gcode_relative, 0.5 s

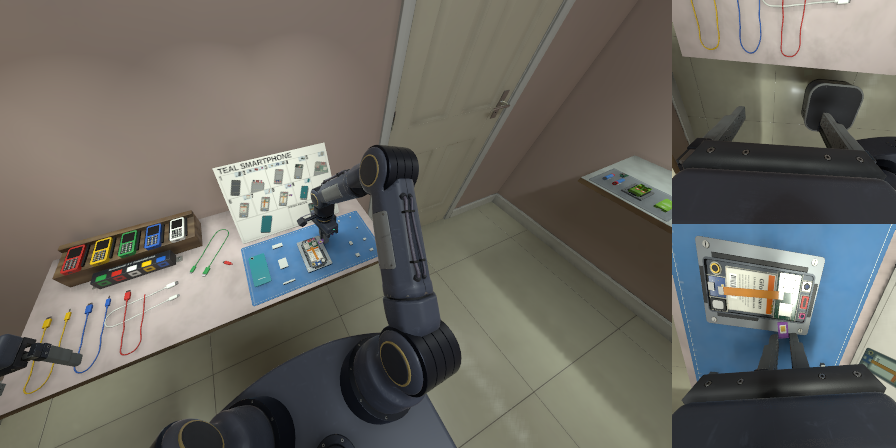R 544 -201 21, -1 4 -100, 97 23 0, 16. L 324 470 225, 0 0 -100, 0 -100 0, 110. Base. Head -24 50. Camera 44 -30 735, 59 -26 -77, -40 -92 0

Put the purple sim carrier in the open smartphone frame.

T1 G91 G1 X2.2 Y1.5 Z0.9 A-0.1 B0.1 C-0.5 S9.9
